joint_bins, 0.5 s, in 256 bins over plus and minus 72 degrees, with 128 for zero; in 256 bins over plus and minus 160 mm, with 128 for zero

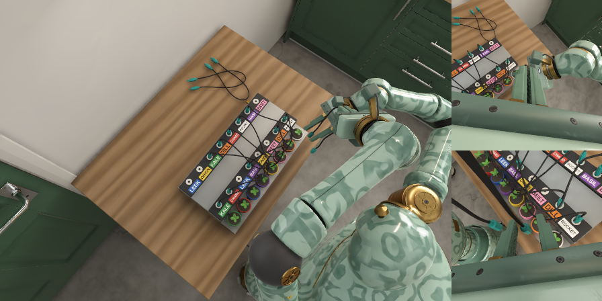R joints 100 78 -71 126 -81 73 -48, 439 -207 183, 19 69 -70, 96 -27 0, 30. L joints 156 -6 -85 81 -98 83 35, 411 -191 403, 55 -43 -72, -60 -80 1, 3. Torso joints 225. Base. Camera 364 261 1030, 22 -24 -95, -63 -78 5

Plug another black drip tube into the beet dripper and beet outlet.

128 128 128 128 128 128 128 1 128 128 128 128 128 128 128 10 128 128 128 128
